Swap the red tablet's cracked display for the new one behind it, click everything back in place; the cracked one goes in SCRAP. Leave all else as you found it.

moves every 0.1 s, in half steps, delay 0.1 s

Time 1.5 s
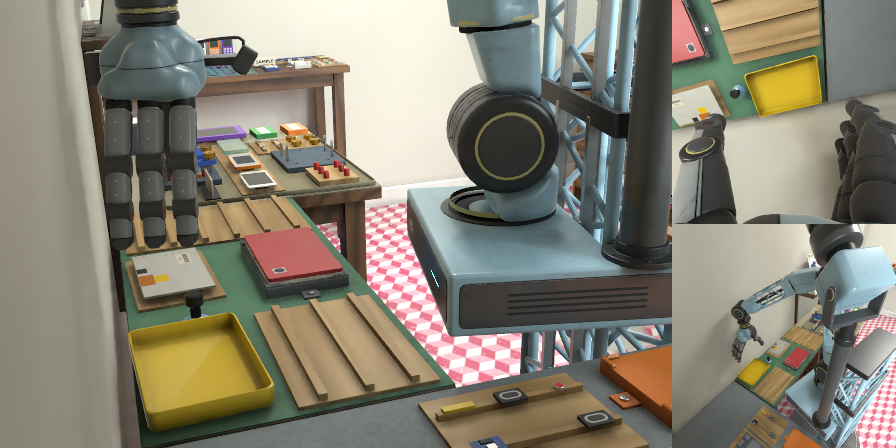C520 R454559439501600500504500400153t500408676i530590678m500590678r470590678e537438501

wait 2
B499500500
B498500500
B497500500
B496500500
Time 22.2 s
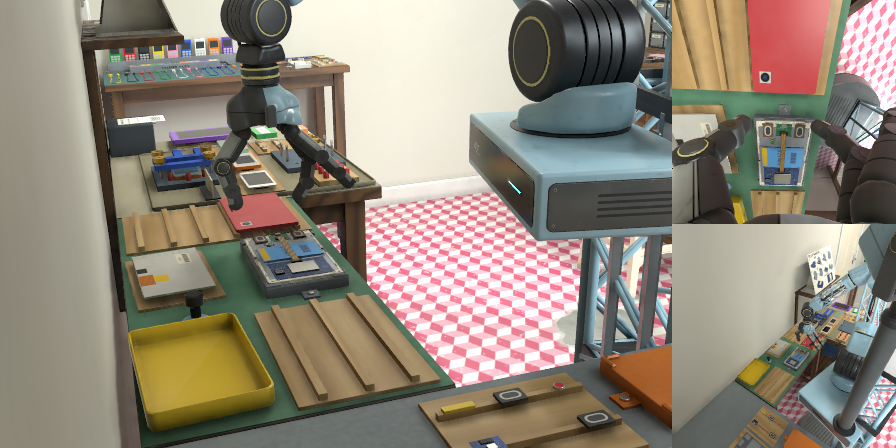C520 R472591542501600501596499528078t500444676i530625657m500545675r470625657e542444588

R532500400t500510493m500490489e466480456
R532500402t500511488m500490494e462482453
R530502407t500511484m500490498e461484454
R526514421498500501500t500511487m500489499e454494460
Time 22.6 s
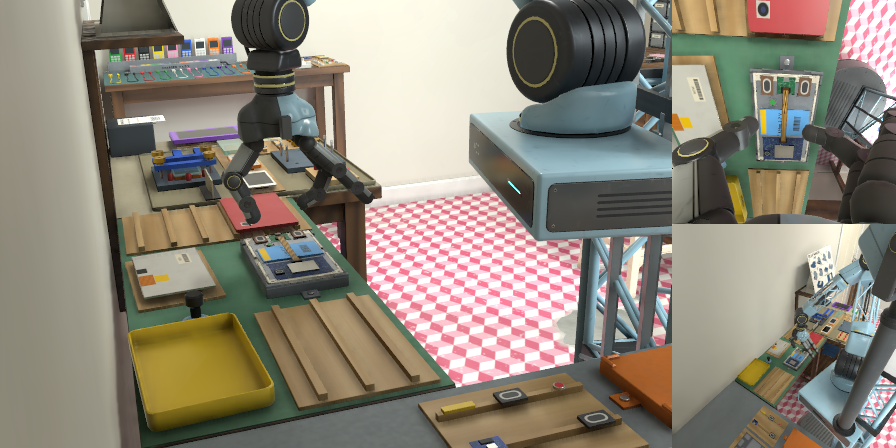C520 R478591521500600501596499528053t500456671i530625657m500532661r470625657e535439578

R519526440t500509492m500495500
R510534465t500506497m500495500
R504534486t500505500m500496500
R502522499t500505501
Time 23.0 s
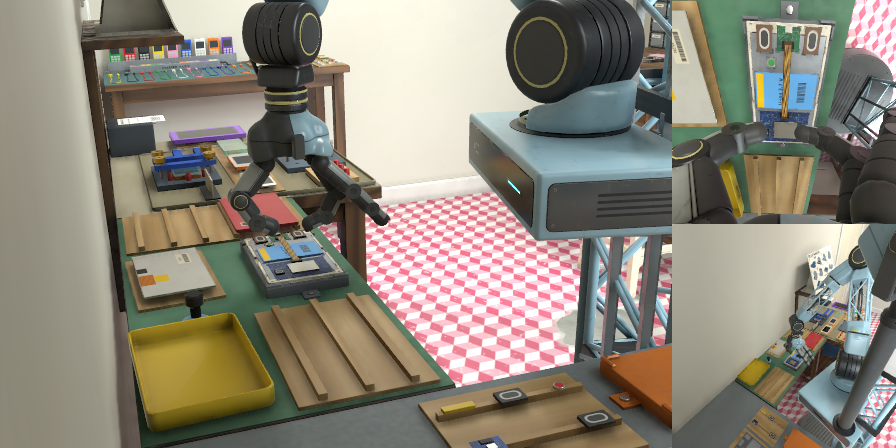C520 R482595508500600500596500528032t500468657i530625657m500523660r470625657e525439571

Rt500505501m500498500
Rt500506500
Rt500505500
Rt500505500
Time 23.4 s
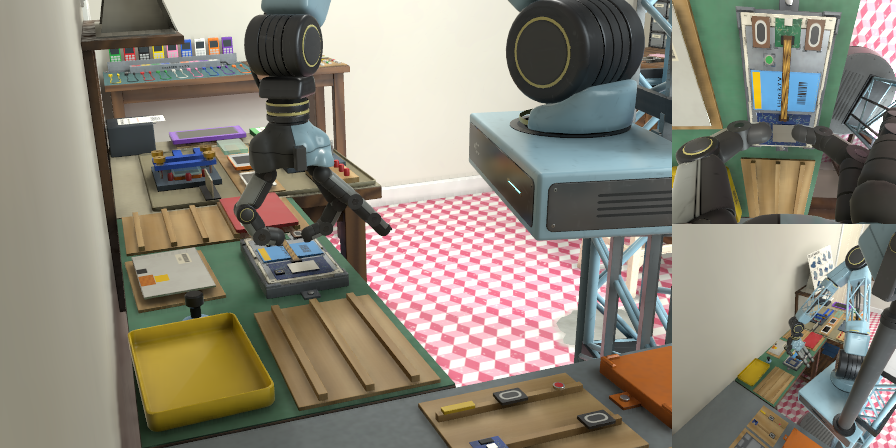C520 R482598508500600500596500528024t500473658i530625657m500520660r470625657e523441571

Rt500500499m500498499
Rt500503498i500496504m500492496r500496504
Rt500502500i500500499m500500501r500499500
Rt500503499i500498502m500496499r500498502
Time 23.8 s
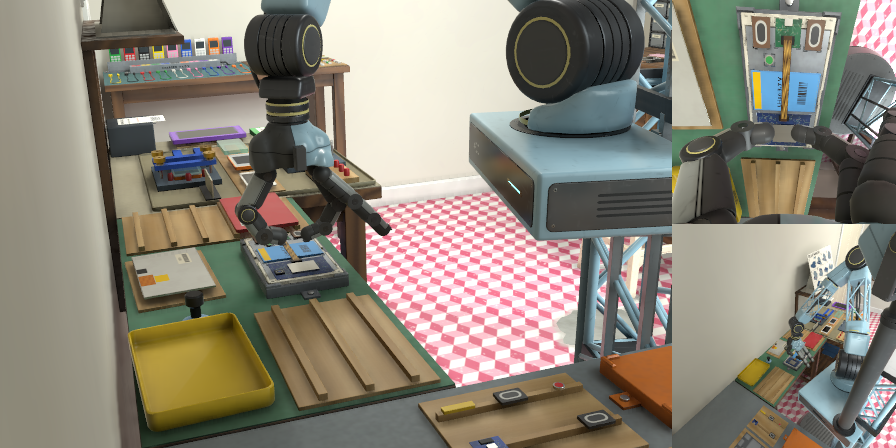C520 R482598508500600500596500528018t500476657i530624657m500518659r470624657e523441571

Rt500501501i500502498m500504502r500502498
R500504500
R500520500
R501536502i500503497r500503497
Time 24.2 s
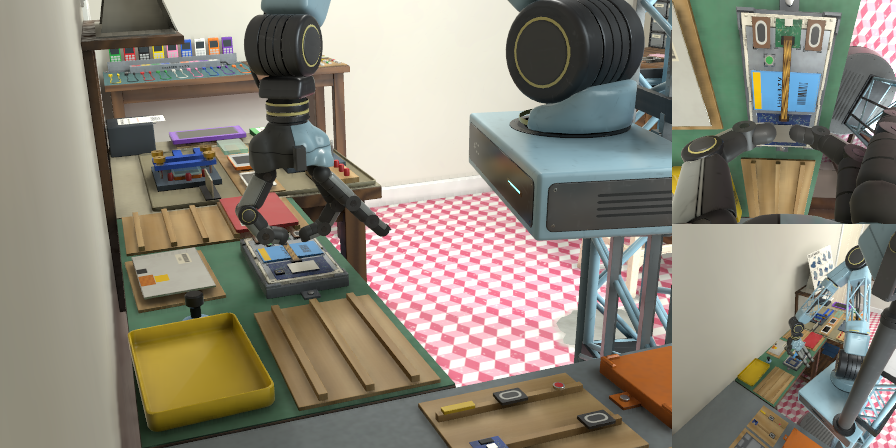C520 R482598508500600500596500528016t500478657i530623659m500518659r470623659e522441571

R501536502
R501526502
R502512499
hold
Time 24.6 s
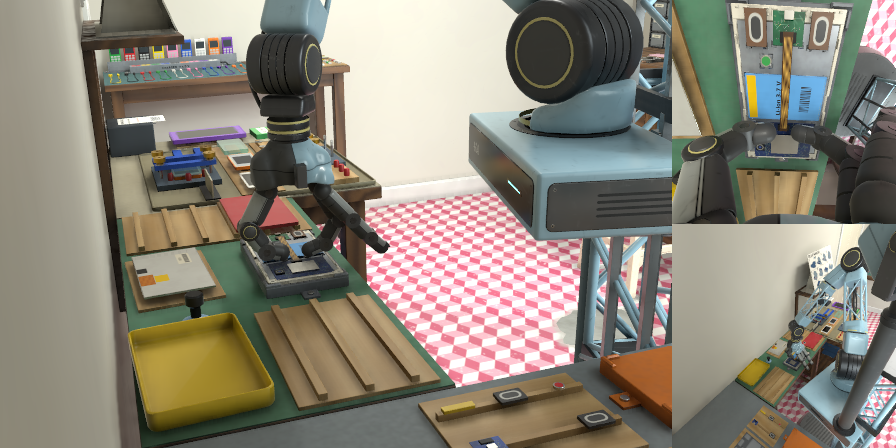C520 R482605508500600500596500528018t500478658i530622659m500519660r470622659e517444571

R500500500
hold
Rt500502500i500502498m500499500r500503497
Rt500506500m500495500
hold
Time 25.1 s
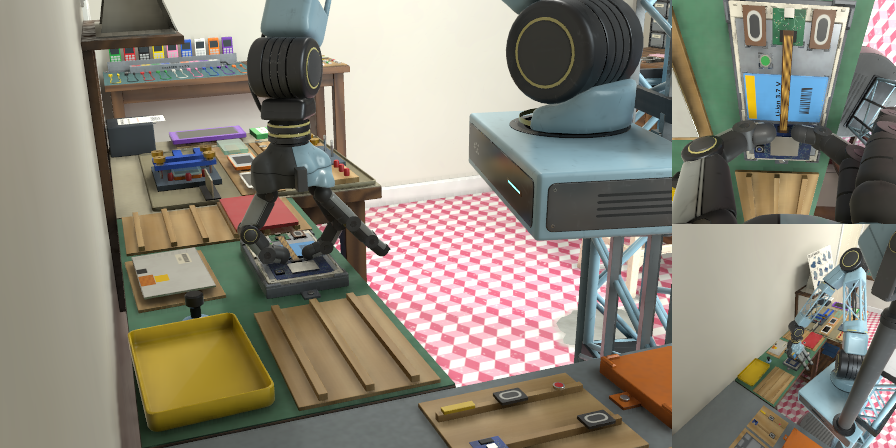C520 R482606508500600500596500528018t500478658i530622659m500519660r470622659e516445570

Ri500503497m500495500r500503497
Rt500504500m500495500
Rt500499500m500499500
Rt500502498i500502498m500495497r500502498
Rt500505496i500498501m500490494r500498501
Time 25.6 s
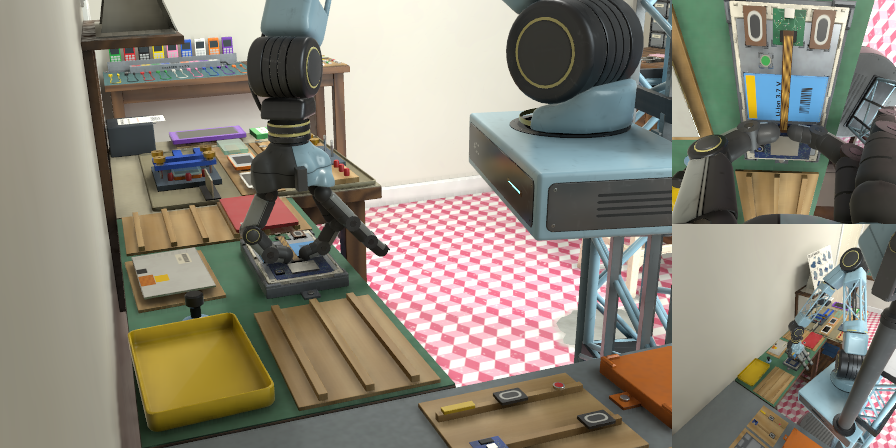C520 R482605508500600500596500528009t500483659i530621660m500514661r470621660e516445570

Rt500507495i500494505m500487492r500494505
R500498500i500493505r500493505
R500496500t500509495i500494504m500486492r500494504
R500494500i500495503r500495503
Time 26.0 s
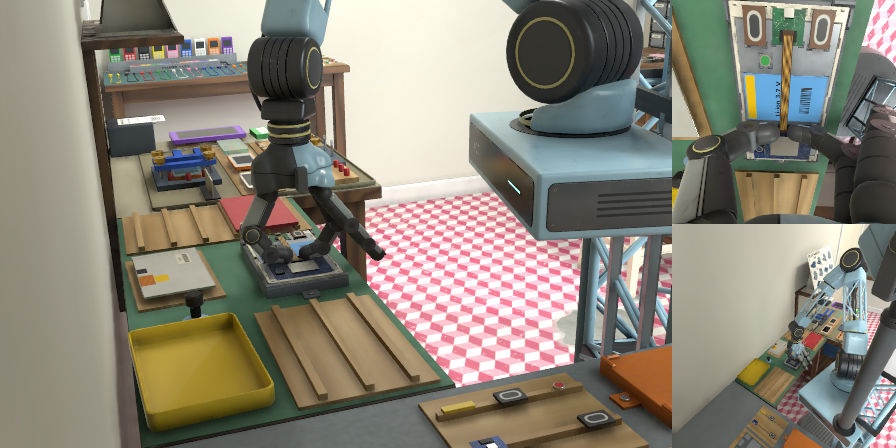C520 R482605508500600500596500528009t500482658i530614666m500514660r470614666e516445570

R500494500i500493505r500493505
Ri500492505r500492505
R500496500
R500494500i500499500r500499501
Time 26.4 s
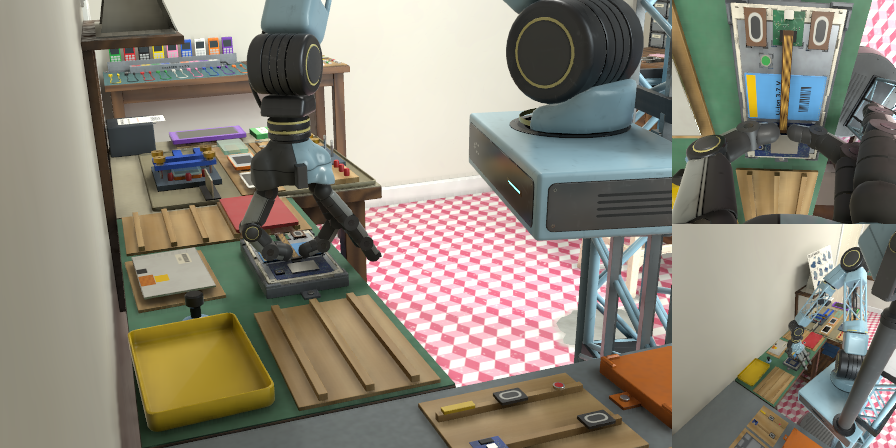C520 R482604508500600500596500528009t500482658i530607671m500514660r470607671e517444570

R500492500i500499500r500499501
R500492500i500497501r500499500
R500490500i500495502r500502498
R500486500i500495502
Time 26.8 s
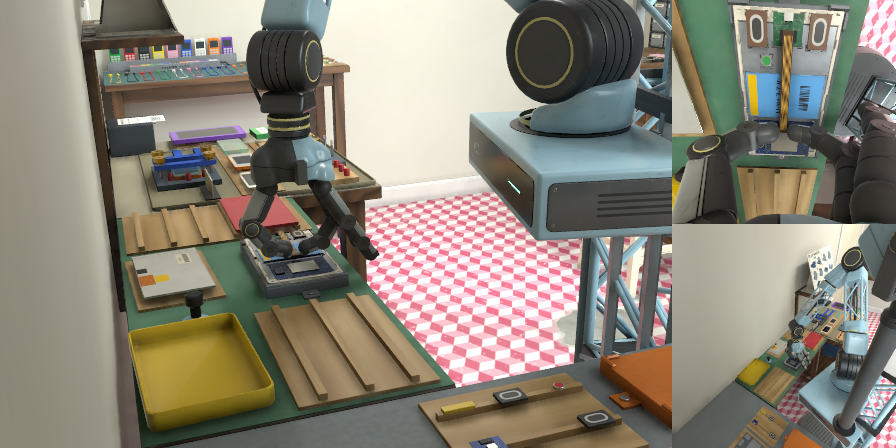C520 R482603508500600500596500528009t500482658i530602673m500514660r470603673e518443570

R500482500i500495502
R500488500
hold
R500500500
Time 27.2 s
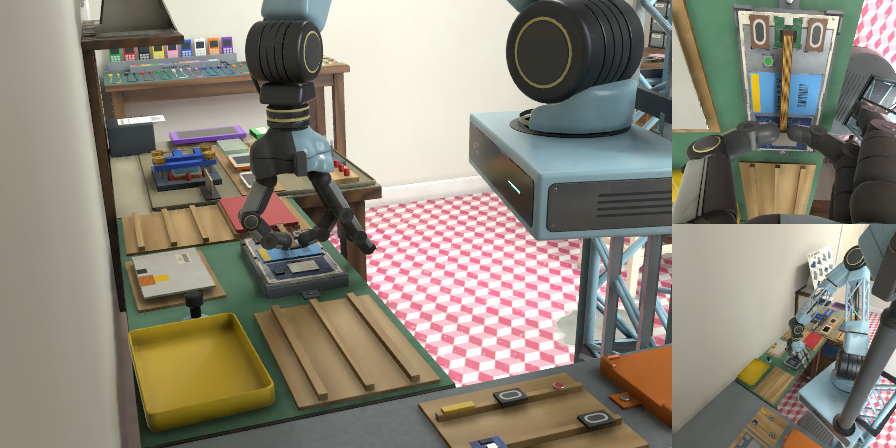C520 R482600508500600500596500528009t500482658i530596675m500514660r470601675e521441570

hold
R499496503t500508496i500499501m500487494
R496482520t500507497m500489495e528496516
R492468542t500506497m500491495e553490530
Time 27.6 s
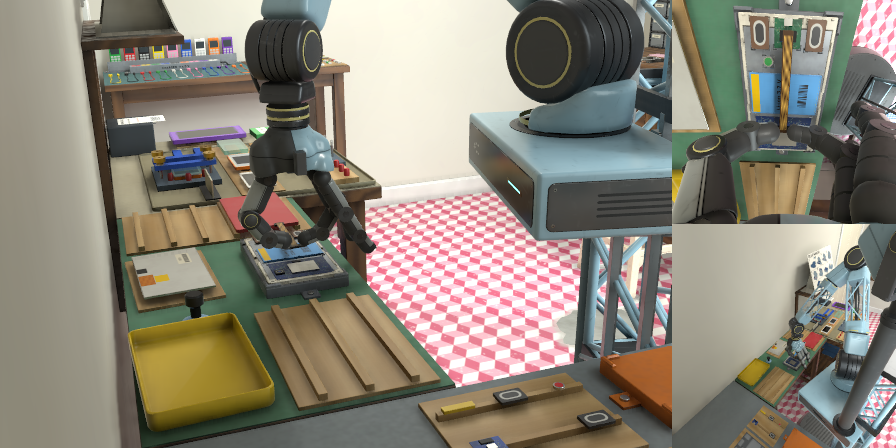C520 R482600509500600500596500528009t500482658i530596676m500514660r470601675e521441570

R487474573t500505497i500499500m500492495e562496544
R481488594m500493496e558506553
R477500608t500504497e556516558
R479500609m500494497e554518552
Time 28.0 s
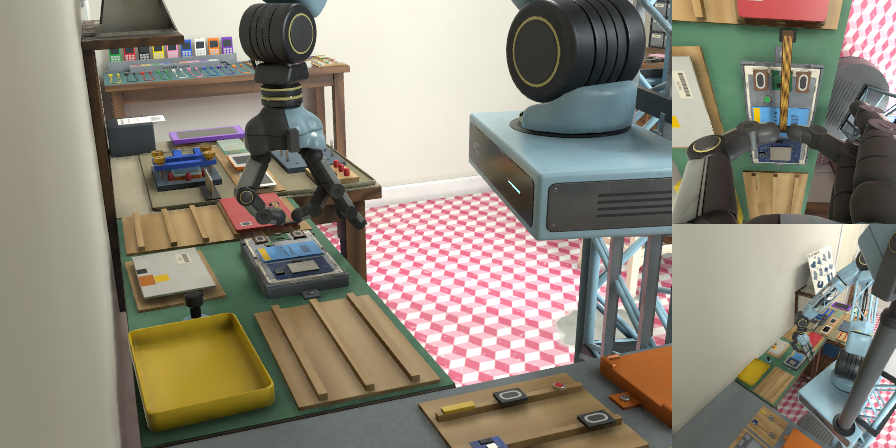C520 R479595525500600500596500528009t500482659i530594676m500514660r470601675e533440579

R479500607e551520549
R478500605t500504498i500501500r500507495e547520544
R479500607i500502499r500508495e542522541
R478502605i500502499e540522540
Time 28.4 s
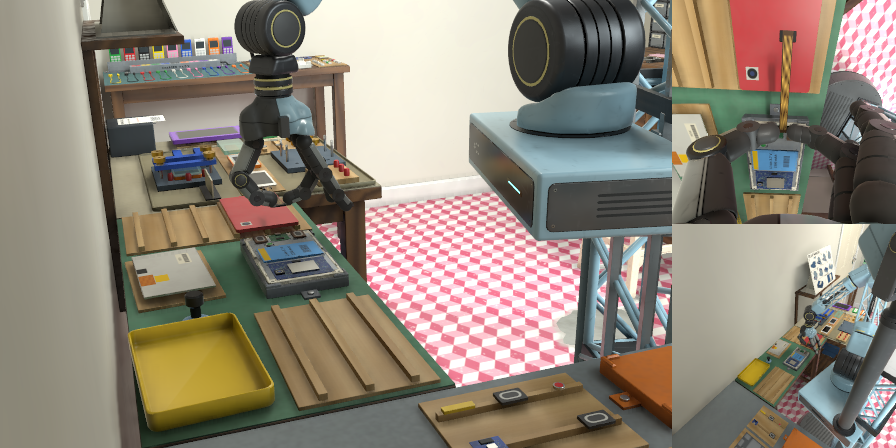C520 R475595547500600499596500528009t500482658i530595676m500514660r470601674e544445590

R479508601e530526537
R482520589i500502499m500495497r500506496e519532536
R487536560503498501500i500502499e498532528
R494548529i500502499e479530521
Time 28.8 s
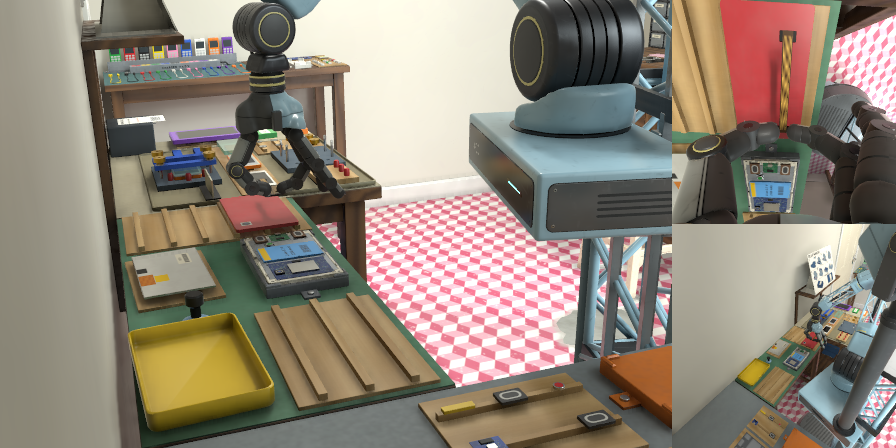C520 R471598567500600499596500528009t500482658i530597675m500514660r470606671e551451599

R496546508i500502499
R500532500
R502516499
hold
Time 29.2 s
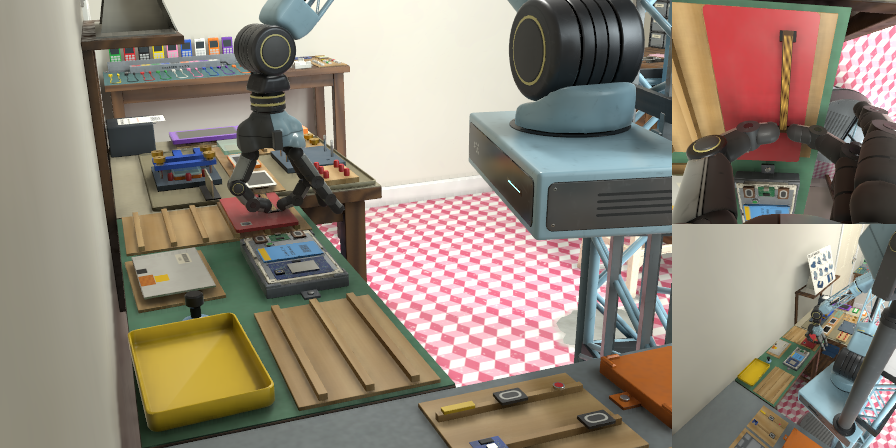C520 R471606569500600500596500529009t500482658i530599674m500514660r470607671e547457602

R499500498
hold
hold
hold
Rt500502499m500497499r500502499
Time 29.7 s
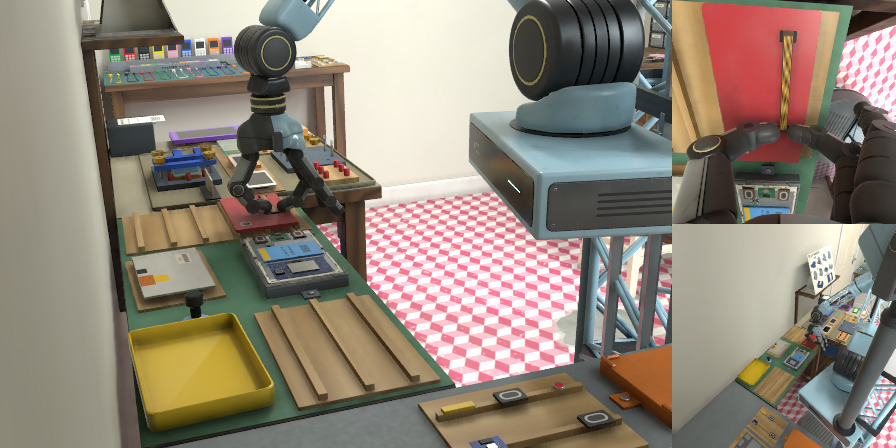C520 R470607569500600500596500529009t500482658i530599674m500514660r470607671e546457602

R500498500t500501500m500499500r500501500
Rt500499500m500501500
R500498500
R500494500t500498500m500502500
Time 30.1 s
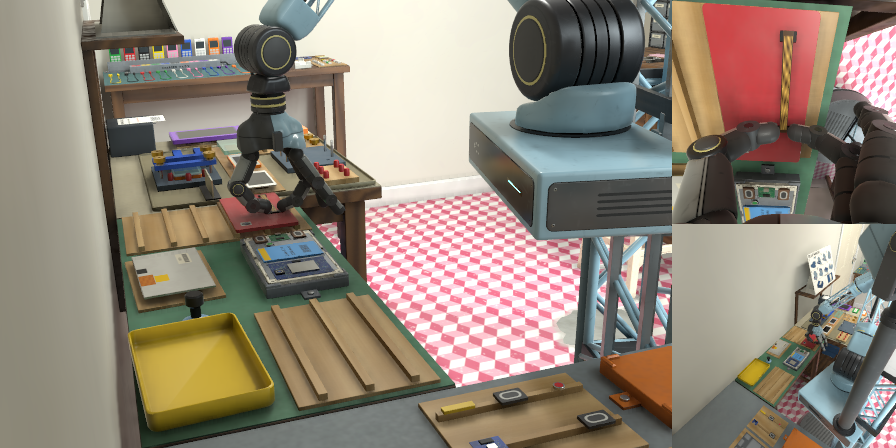C520 R470606569500600500596500529009t500482658i530599674m500514661r470608671e546456602

R500486500t500496500i500511494m500505500r500507495
R503468495t500495500i500516491m500506500
R506452486i500516490r500513490
R517456453i500514490r500510492
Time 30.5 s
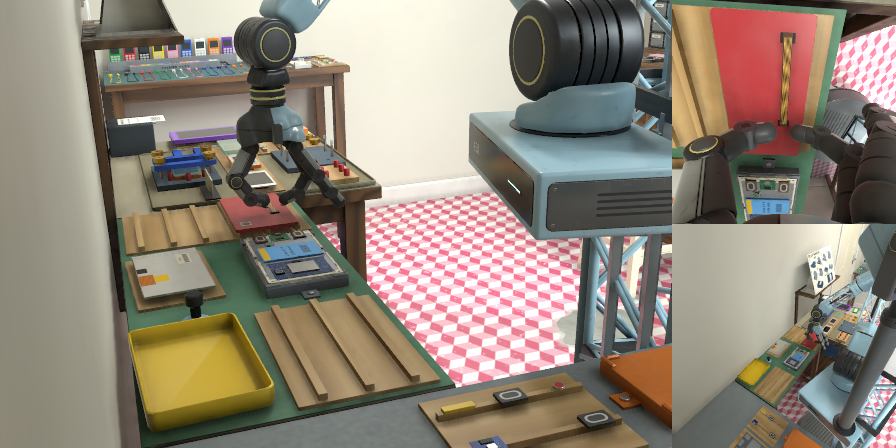C520 R471602568500600500596500529018t500478658i530610668m500519661r470611668e548454601

R529472418i500511491r500507495e497464463
R537490396i500508493r500505496e481466460
R538496394i500505496r500505496e472470456
R535502403r500506494
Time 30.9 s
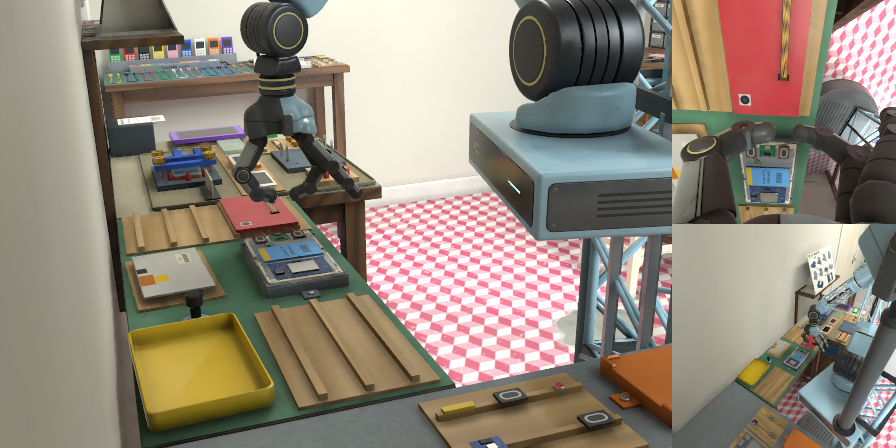C520 R477597551500600500596500529021t500477658i530623658m500521661r470619662e548446593

R528506416
R522514443t500501500r500504496
R513522467
R506518486
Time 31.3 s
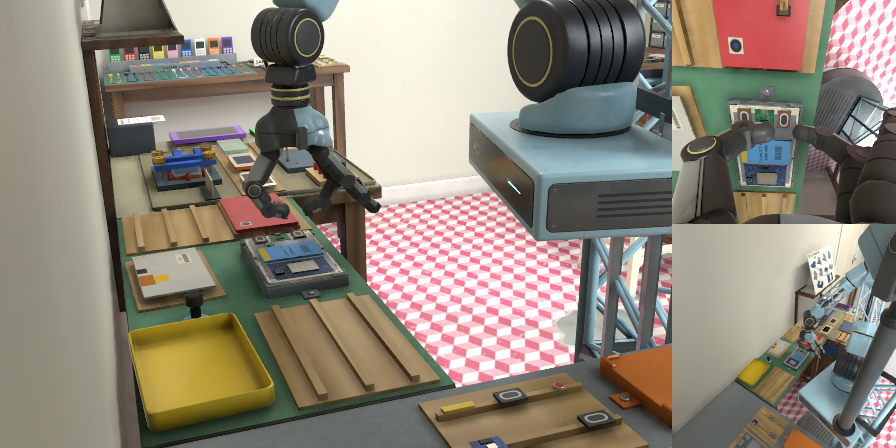C520 R482598536500600501596500529021t500477658i530625657m500521661r470620661e541442585

R501508496
hold
Rr500505496
hold
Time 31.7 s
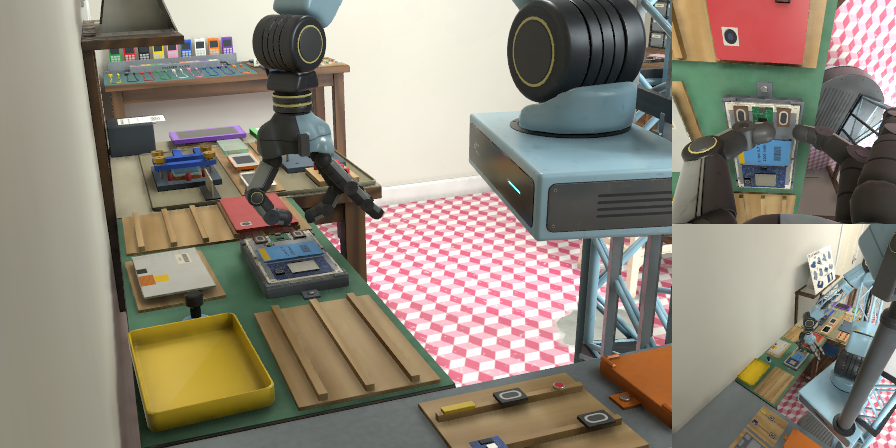C520 R482600535500600500596500529020t500478658i530625657m500521661r470621660e539443585

hold
Rr500501499
hold
hold
R500514500
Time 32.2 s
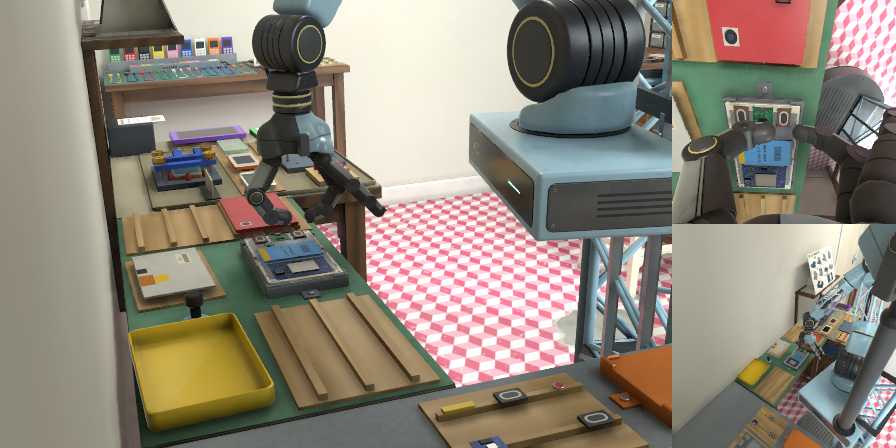C520 R482600535500600500596500529020t500478658i530625657m500521661r470625657e539443585

R500528500500502500500
R500530500
R500520500500500500500
hold
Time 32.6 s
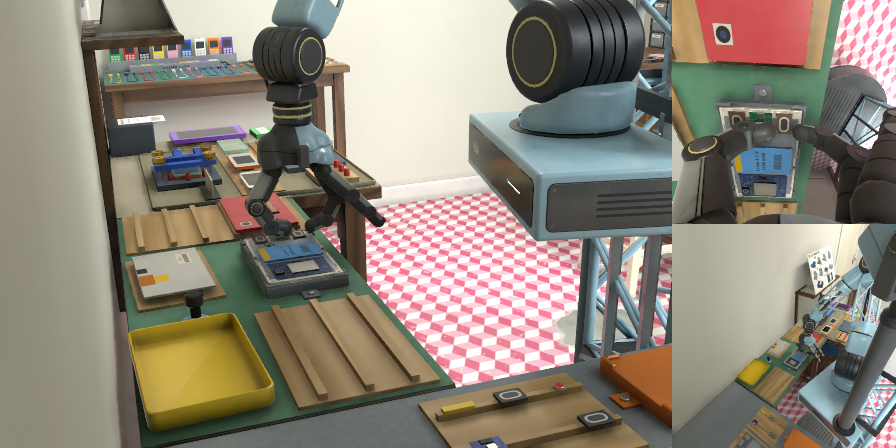C520 R482605535500600500596500528020t500478658i530624657m500521661r470625657e535445586

hold
Rt500499500
hold
Rt500501500m500498500
Rt500505500m500494500
hold
Rm500495500
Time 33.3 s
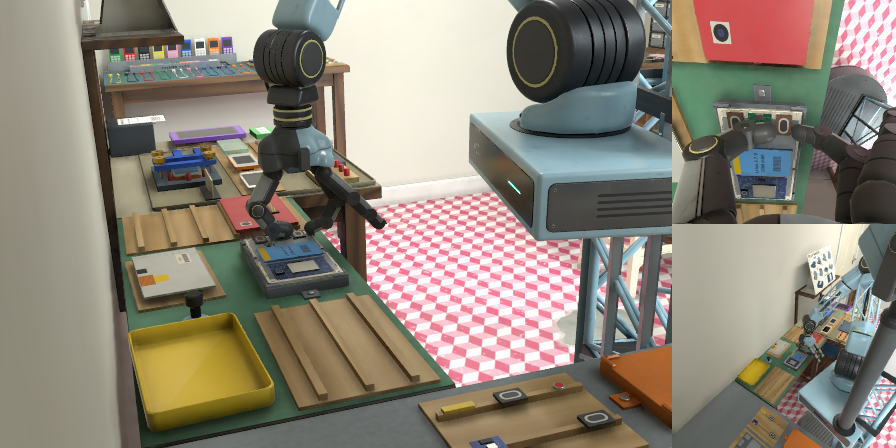C520 R482606535500600500596500528015t500480658i530624657m500518660r470625657e534446586

Rt500499500m500494500
Rt500505496i500497502m500488493r500497502
Rt500513492i500493506m500477485r500494505
Rt500520487i500493506m500470477r500493506
Ri500492506r500492506
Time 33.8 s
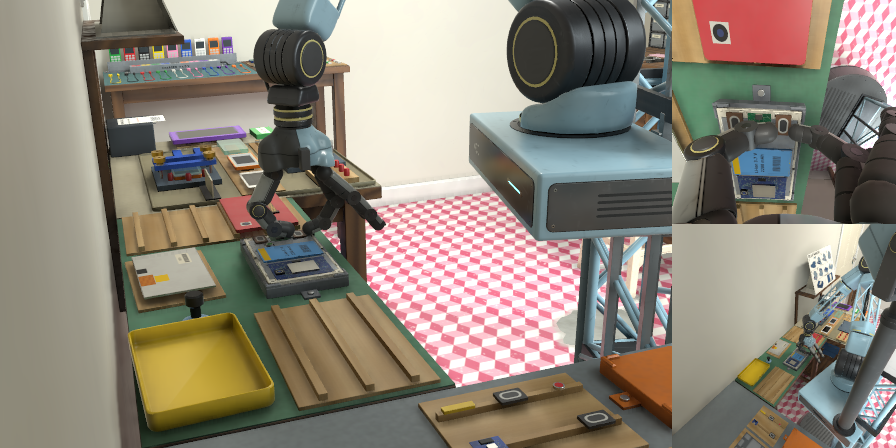C520 R483606535500600500596500528013t500480658i530622659m500516661r470622659e534446586

R499498498t500521487i500492506m500468477r500492506
R499496498i500492506r500492506
R500494500i500492505m500468476r500492505
R500494500i500492505r500492505
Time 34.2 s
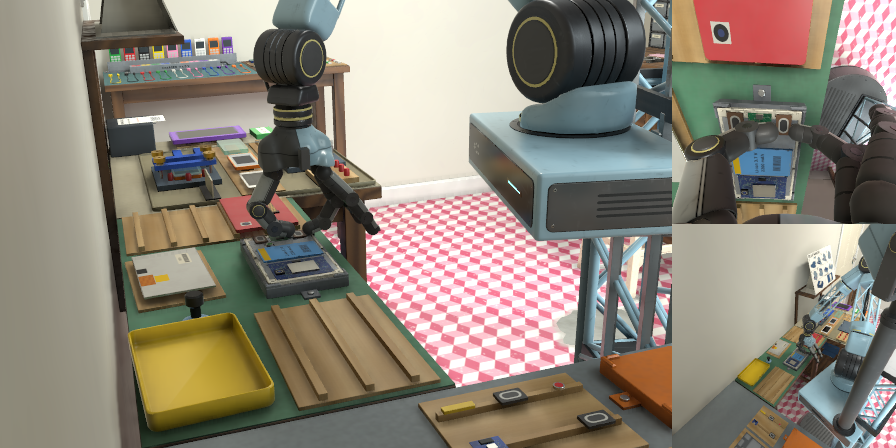C520 R482605535500600500596500528012t500481658i530612667m500516661r470613666e534446586

R500496500i500492505r500492505
R499498498i500492505r500492505
R500496500i500493504r500492505
R500496500
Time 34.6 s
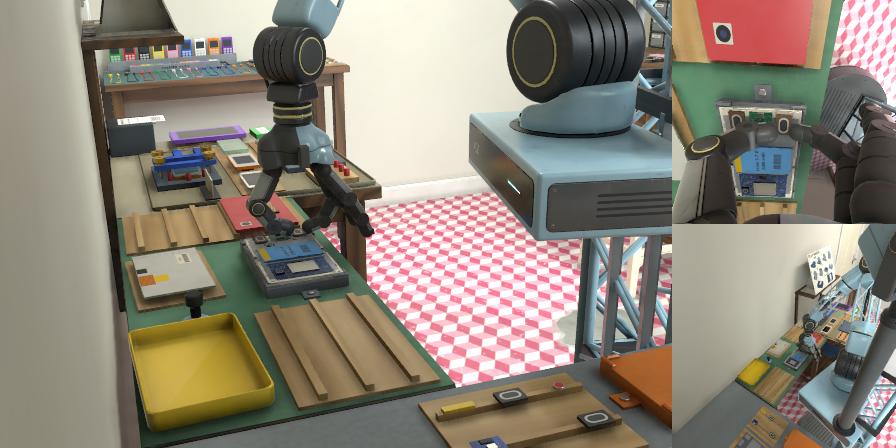C520 R482604535500600500596500528012t500481658i530603673m500516661r470604672e535445585

R500496500
R500496500
R502494499
R500492500e508500504
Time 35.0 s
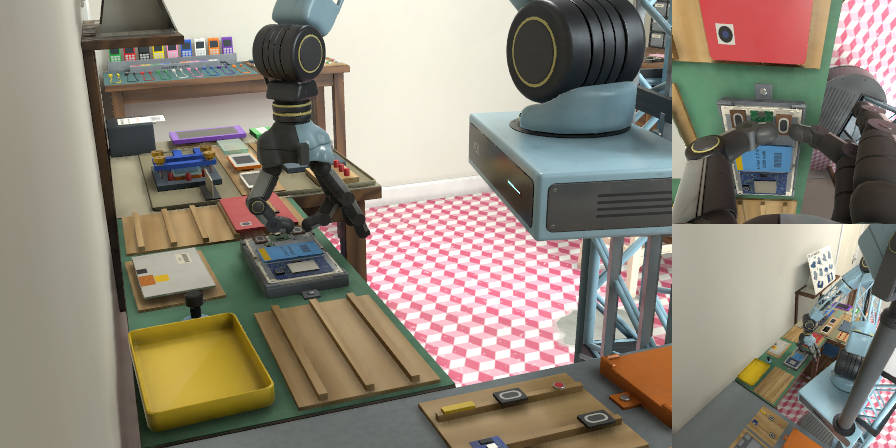C520 R482603535500600500596500528012t500481658i530599675m500516661r470598676e536445585

R500486500i500498500r500500499
R501482502
R500486500
Ri500498501r500497501
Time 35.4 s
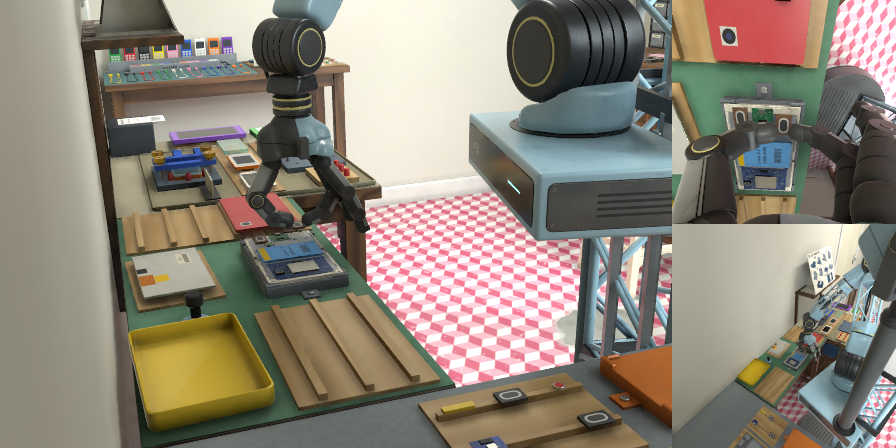C520 R482601535500600500596500528012t500481658i530597675m500516661r470597675e538443585

hold
hold
R490484516t500519488m500469477
R476470537t500516490i500498501m500473482r500498501
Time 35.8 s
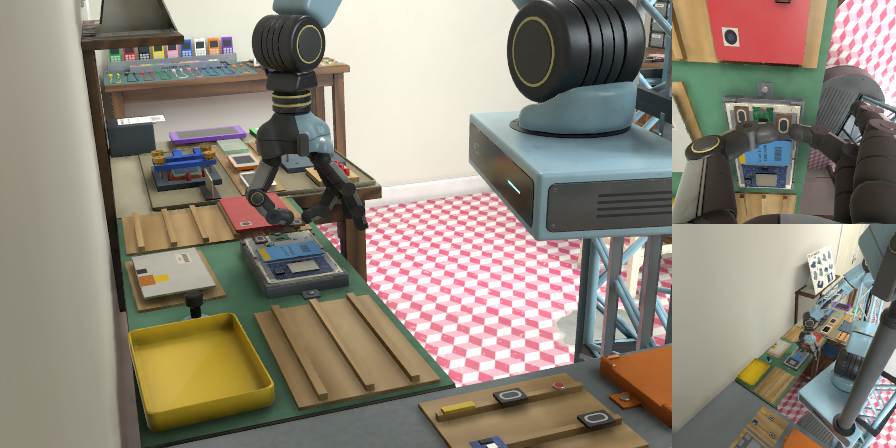C520 R482600535500600500596500528012t500481658i530595676m500516661r470595676e539443585

R460474561t500512493m500478486
R450490576t500510494m500482489
R443500585t500508495m500485491e512538545
R443500587m500487492e507540544
